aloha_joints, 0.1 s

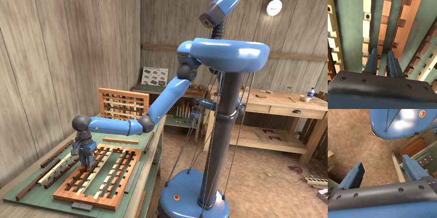R joints -9 -42 138 0 -96 8, 185 -199 800, 0 0 -100, 0 100 0, 94. L joints 68 35 74 -1 -109 -129, 287 729 894, -1 1 -100, 87 49 0, 24. Torso joints 659. Base. Camera -377 1008 1472, 56 -74 -38, -78 -62 6
[1.181, 0.616, 1.290, -0.014, -1.896, -2.250, 0.26, -0.150, -0.730, 2.401, 0.000, -1.670, 0.147, 1.00, 0.659, 0.000, 0.000, 0.000]

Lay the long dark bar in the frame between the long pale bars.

[1.112, 0.674, 1.232, -0.067, -1.859, -2.226, 0.26, -0.152, -0.727, 2.400, 0.000, -1.671, 0.149, 1.00, 0.659, 0.000, 0.000, 0.000]
